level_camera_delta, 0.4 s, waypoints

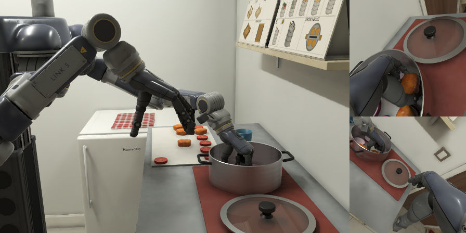R -34 219 738, 0 100 0, 98 0 22, 96, tips 15 -12 123, 21 106 124, 4 106 125, -13 107 122, -28 104 102. L 175 443 985, -9 98 -15, -85 0 53, 32, tips 16 -13 125, 15 -77 126, 6 -44 66, -10 -42 59, -22 -41 53. Base. Camera 490, -1 25 97, 100 2 0

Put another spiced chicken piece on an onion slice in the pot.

R500500500t500500500 L500506500500500500506t498505500i500496500m500500501r500501501l500500500 B500500500
